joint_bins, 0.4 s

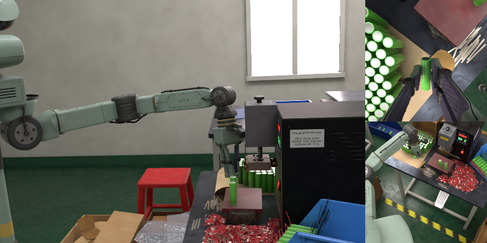R joints 2 93 84 62 -96 -88 -147, 763 -397 76, -3 -18 -98, -99 14 1, 17. Torso joints 584. Camera -159 -1353 529, 59 78 -21, 79 -61 -6

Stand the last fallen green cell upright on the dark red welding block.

94 112 105 178 128 164 108 1 128
